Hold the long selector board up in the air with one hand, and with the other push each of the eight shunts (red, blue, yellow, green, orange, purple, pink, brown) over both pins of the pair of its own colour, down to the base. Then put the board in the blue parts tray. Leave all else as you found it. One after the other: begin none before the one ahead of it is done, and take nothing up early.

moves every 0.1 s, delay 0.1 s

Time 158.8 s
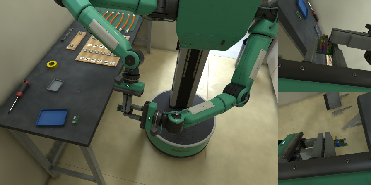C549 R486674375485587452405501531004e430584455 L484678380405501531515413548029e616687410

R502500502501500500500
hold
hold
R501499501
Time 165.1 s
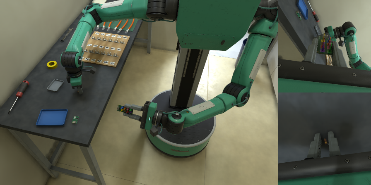C549 R423706430500600501518501402016e436646522 L484678380405501531515413548029e616687410

hold
hold
R501499501499500500490
hold
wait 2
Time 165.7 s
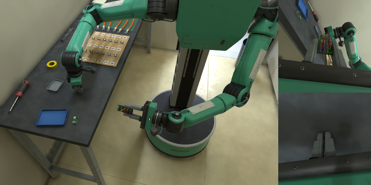C549 R423706430500600500519500402004e436647522 L484677380405501531515413548029e616687410

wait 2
R501488499
R503475496500502500500
R507460488498510500500
R512451479496518499500
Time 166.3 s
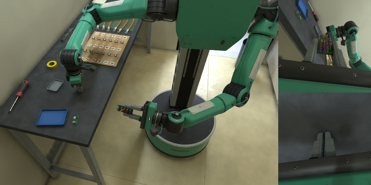C549 R423701429500600500517500402004e436646522 L484678380405501531515413548029e616687410

R518450470493526497500
R522454464491532496500
R525460460489535494500
R528466458487537492500
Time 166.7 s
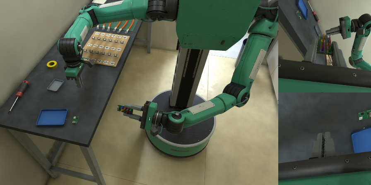C549 R430681416501599490480490402004e432644514 L484677380405501531515413548029e616687410

R530471458485538490500e492491480
R532474458485538489500e491486481
R534479459486537488500e490481479
R536483459487537487500e489472475
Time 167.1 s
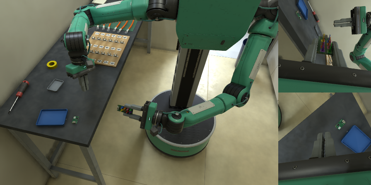C549 R442668398503595469430480432004e428640504 L484677380405501531515413548029e616687410

R539487461489535487500e487455472
R541490463491534488500
R541496468493532490500
R542500473494530491500e503412446
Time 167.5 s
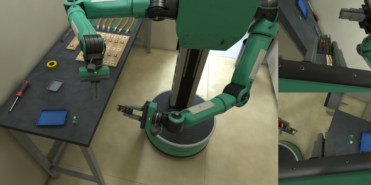C549 R458663381498589454403488480004e422619491 L484678380405501531515413548029e616687410

R545506479496527493500e514428435
R551513484498525494500e522444425
R549516489498519495500e524462432
R538515496499509497500e519483452
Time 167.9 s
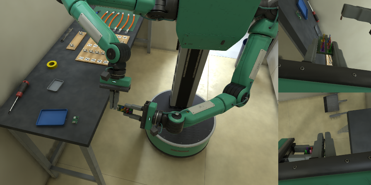C549 R477665371487587452403498523004e427586464 L484677380405501531515413548029e616687410

R522510501e510495475
R509504503
hold
hold
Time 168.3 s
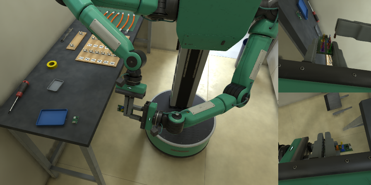C549 R488671370485587453405500531004e433581451 L484678380405501531515413548029e616688410

R502499500
R499500501
R494503502501500500500
R490506503501500499500
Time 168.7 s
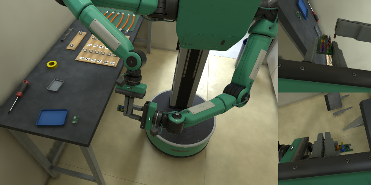C549 R488671370485587453405500531004e433581451 L484677380405501531515413548029e616688410

R489507504
R490507505
R494506505
R499504506
